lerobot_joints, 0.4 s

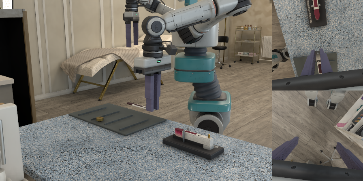R joints 114 17 -84 98 -65 98 -96, 372 -20 234, 0 0 -100, 0 100 0, 128. L joints 59 134 -78 105 -71 74 121, 125 636 92, 1 -1 -100, 49 87 0, 16. Torso joints 372. Camera -81 1610 387, 25 -94 -23, -97 -26 -1
{"right_j1.pos": 113.9, "right_j2.pos": 16.9, "right_j3.pos": -84.5, "right_j4.pos": 98.4, "right_j5.pos": -65.3, "right_j6.pos": 98.4, "right_j7.pos": -95.5, "right_grip.pos": 100, "left_j1.pos": 58.5, "left_j2.pos": 134.2, "left_j3.pos": -77.7, "left_j4.pos": 104.6, "left_j5.pos": -70.8, "left_j6.pos": 74.0, "left_j7.pos": 120.5, "left_grip.pos": 12, "t1.pos": 372.0}

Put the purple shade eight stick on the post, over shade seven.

{"right_j1.pos": 113.9, "right_j2.pos": 16.9, "right_j3.pos": -84.5, "right_j4.pos": 98.4, "right_j5.pos": -65.3, "right_j6.pos": 98.4, "right_j7.pos": -95.5, "right_grip.pos": 100, "left_j1.pos": 64.4, "left_j2.pos": 138.1, "left_j3.pos": -86.6, "left_j4.pos": 88.3, "left_j5.pos": -70.0, "left_j6.pos": 76.9, "left_j7.pos": 98.8, "left_grip.pos": 9, "t1.pos": 372.1}
